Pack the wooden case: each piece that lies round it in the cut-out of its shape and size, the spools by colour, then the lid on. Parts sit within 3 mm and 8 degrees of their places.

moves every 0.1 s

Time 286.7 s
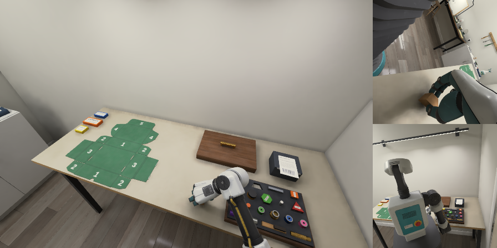C539 R514668328488594532406499467020t515528625i524564626m507564626r490540565l479540559e555635248

Ri499493498m499492497r500500497l501500498
Rr500500497l500500498
Rr500500497l500500498
Rr500500497l500500498
hold
Rm500493498r500501497l500501498
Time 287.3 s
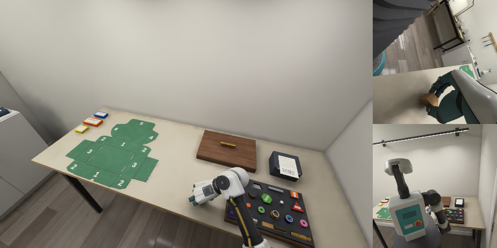C539 R514668328488594532406499467019t515529624i524564625m506563625r490540560l479540554e555635248

R499492500
R500479500
R504467501499504500500r499501498l500501498
R511462503497511501500
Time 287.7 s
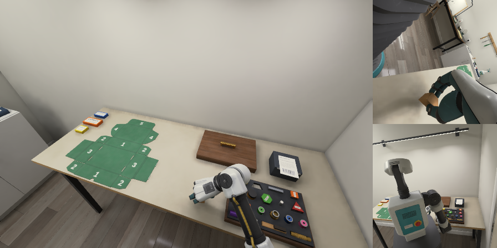C539 R515662328489594532405499469019t515529624i524564625m506563626r490541557l478541552e558635250

R517466504495516501500
R519476504494518502500r500502499
R519485505494519502500
R519491505495520501500
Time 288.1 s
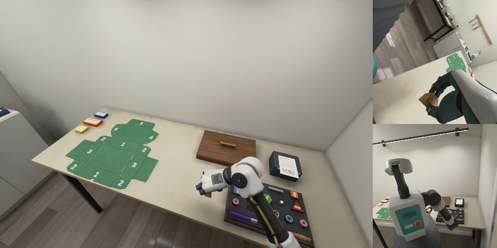C539 R523651330494596527400496492019t515529624i524564625m506563626r490543556l478542551e575629251

R519495505496520501500
R519497505496520501500
R519498505496520500500
R519499505496520500500
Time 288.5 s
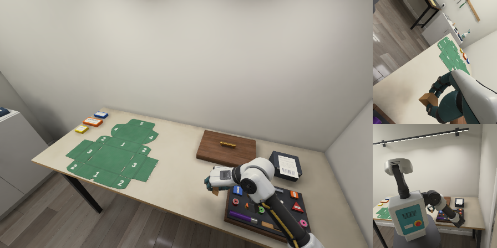C539 R531650332499598522402495520019t515529624i524564625m506563626r490543556l478542551e587622249

R519499505497520500500
R519499505497520499500
R519499505497520499500
R519500505497520499500
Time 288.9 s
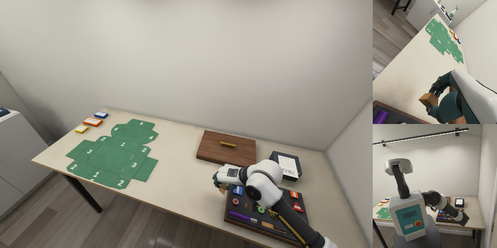C539 R539650333505598517412496547019t515529624i524564625m506563626r490543556l478542551e595617247

R519500505498520499500
R519499505498520498500
R519499506498520498500
R519499505498520498500
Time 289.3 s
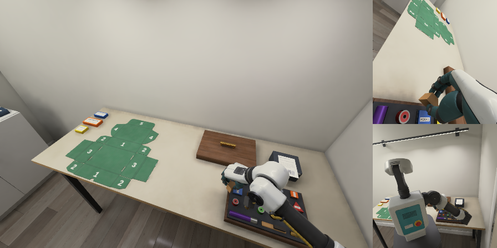C539 R548650335510599511428499569019t515529624i524564625m506563626r490543556l478542551e599613245

R519500505499520497500
R519499505499520497500
R518499506499520497500
R519499506499520497500
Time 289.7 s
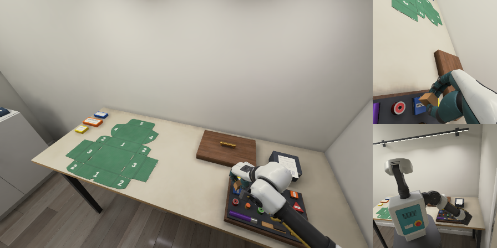C539 R556650337516599506450503587019t515529624i524564625m506563626r490543556l478542551e598613244

R518499505500520496500
R519499505500520496500
R518499505500519496500
R519499506501519496500
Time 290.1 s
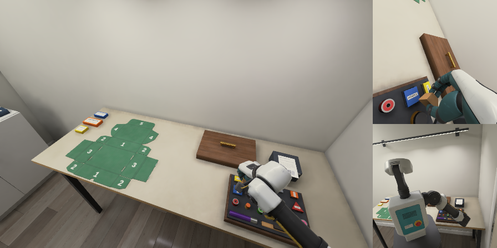C539 R565650339521598501476504597019t515529624i524564625m506563626r490543556l478542551e594617244

R519499506501519495500
R519500505501520495500
R518500505501519495500
R518500505502519495500
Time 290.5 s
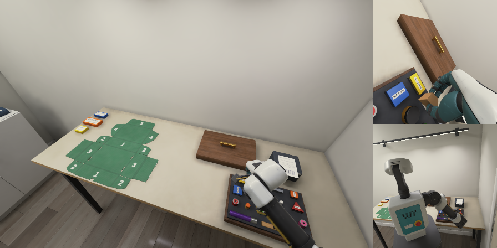C539 R573650340526596496503503600019t515529624i524564625m506563626r490543556l478542551e588622246

R518503505502518494500
R516508504502516494500
R512515503501512496500
R506520502501507498500
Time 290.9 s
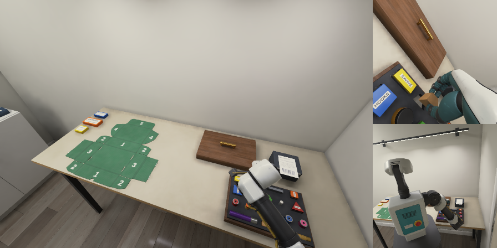C539 R580654342531595492525500597019t515529624i524564625m506563626r490543556l478542551e580627247

R501518501
R499510500
hold
hold
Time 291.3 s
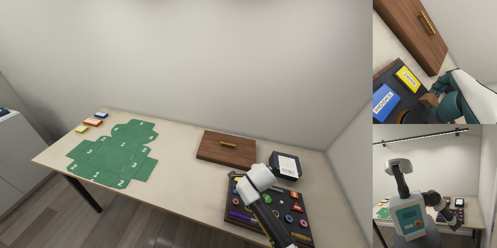C539 R581659342531595492527499596019t515529624i524564625m506563626r490543556l478542551e578628246

hold
R500498501502503499500
R500498501503505498500
R499499500503505498500
R499500500
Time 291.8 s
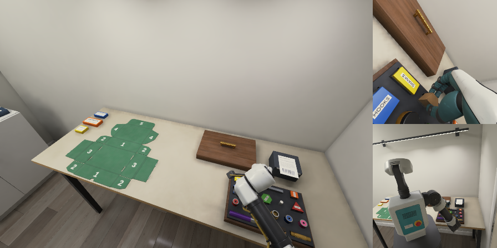C539 R581659342532594493532497595019t515529624i524564625m506563626r490543556l478542551e575629246

hold
R500501500
R499502500
R499502500
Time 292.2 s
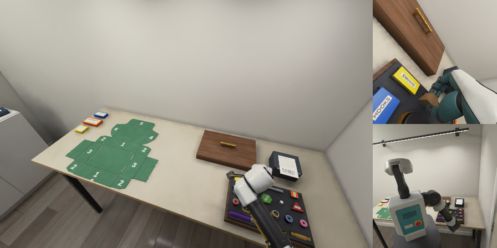C539 R581660342533594493533496594019t515529624i524564625m506563626r490543556l478542551e575629246

R498502500
R499502500
hold
hold
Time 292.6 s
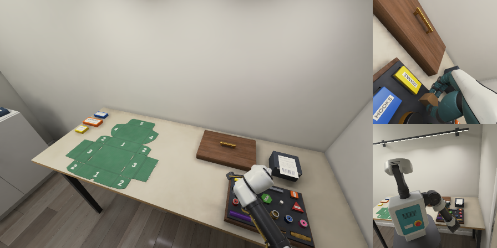C539 R581661342533594493533496594019t515529624i524563625m506563626r490543556l478542551e574630246

hold
R499501500
R499504500t501510498i499495499m500494498
Rt500504499i500498499m500498499
Rt500499500i500501500m500501500
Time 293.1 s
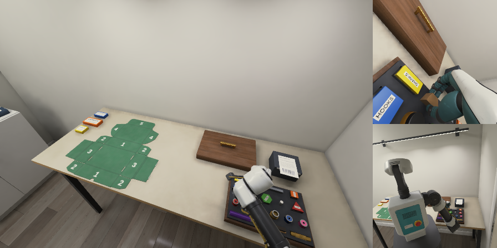C539 R581662342533594493533495594020t515528625i524563625m507563626r490543556l478542551e574630245

Rt500497500i500504500m500504500
Rt500496500i500505500m500505500
hold
Rt500499500i500504501
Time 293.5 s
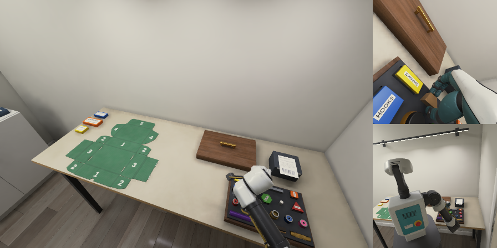C539 R581662342533594493533496594028t515524625i523566625m507568626r490543556l478542551e574630245

Ri500504501
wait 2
R499489501i501503500
R499479501
R499474501i500501500m500501500r500498502l500499502
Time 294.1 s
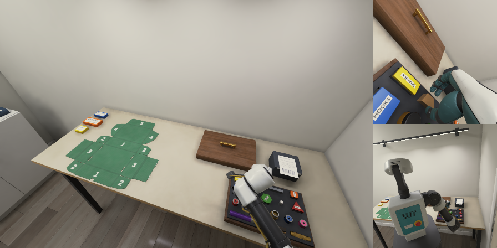C539 R581658342533594493533496594031t515524625i524570625m507569626r490543556l478542551e575629246

R499477500i500499500r500499504l500499503
R498485500r500497505l501498506
Rr500499506l500500504
R499498500i500499500l500500502
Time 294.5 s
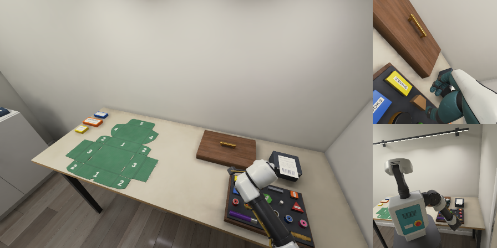C539 R581652342533594493533496594031t515524625i524570625m507570626r490540560l478540555e577628248

Rm500499500r500500504l500500502
Rr500500502
Rt500499500i500502501
Rt500492501i500511502m500506500r500500503l500500501
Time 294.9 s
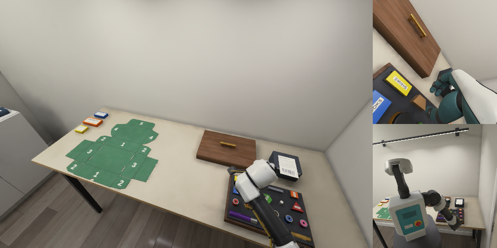C539 R581652342533594493533496594030t515524625i524569626m507569626r490540565l478540558e577628248

Rt500479502i499524502m499518502r499501527l502497514
Rt500471499i497527499m498527501r496527552l500507538
Rt500473497i497523496m498528499r497557550l495539548
Ri498514496m498520497r499558527l492561530
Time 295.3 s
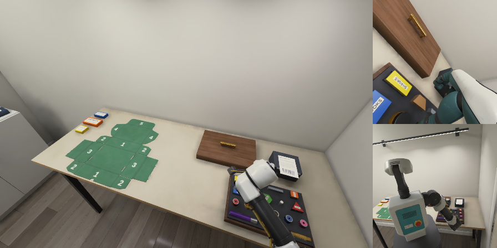C539 R581652342533594493533496594087t515496625i521599626m505596627r487565618l478548599e578628248

Rr501540504l494551506
Rr501517498l499525494
Rm500501500r500508499l500510495
Rl500506497
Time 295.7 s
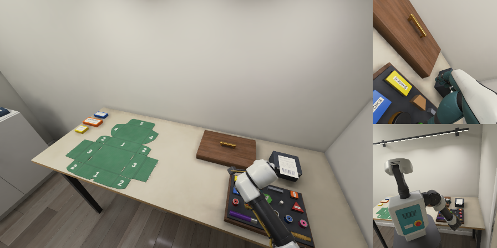C539 R581652342533594493533496594096t515488623i521606624m504606625r488606622l473598606e577628248

Rl499506497
Rl499504498
Rl499503498
hold
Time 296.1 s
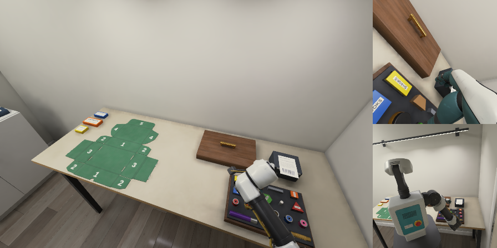C539 R581652342533594493533496594096t515488623i521606624m504606625r488607622l472603603e577628248

hold
hold
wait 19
R498498501t500502501i500498501m500498500r500499500l500501500
R496493508500500501500t500516501i500483501m500488500r500488500l500489505
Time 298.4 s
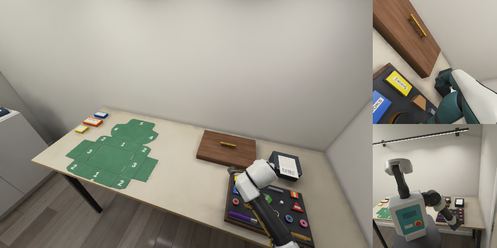C539 R581652343533594493533496594096t515489623i521605625m504605625r488606622l472601604e577628248

R492489517501500503500t500511501i500484501m500488500l500490505
R486490532501499505500t501512501i500489500m500488500r500490499l500491504
R481495544501499507500i500489500m500488500r500489500l500488501
R479497552501500508500i500488500m500488500r500488500l500488500
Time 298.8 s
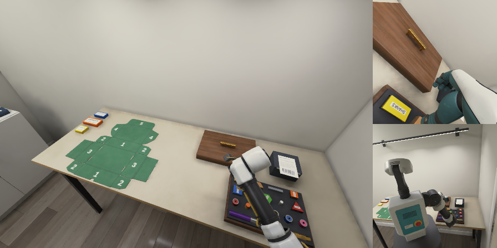C539 R575650356525597494532497595067t515504626i521584626m504587625r488589622l473584610e571630260

R479498553502500509500t500502498i500489500m500488500r500488500l500490500
R479498552502499508500t500506499i500490500m500488500r500488500l500496500
R479498551502499508500t500509499i500495500m500490500r500489500l500495500
R479498551503500508500t500511500i500495500m500495500r500495500
